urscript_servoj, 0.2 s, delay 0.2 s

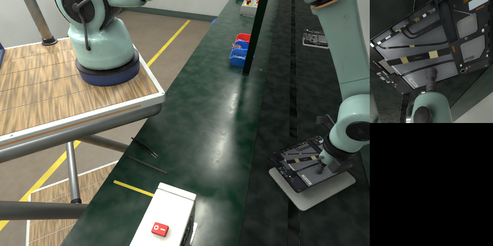R joints 32 69 -15 76 23 37 48, 688 -522 40, 0 0 -100, 97 -25 0, 0. Camera 226 -644 546, 30 63 -72, 90 -43 0
servoj([0.5659, 1.2119, -0.2574, 1.3311, 0.4024, 0.6505, 0.8380])
rq_move(255)

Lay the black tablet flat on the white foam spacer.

servoj([0.6307, 1.3110, -0.2396, 1.1707, 0.3672, 0.6955, 0.8196])
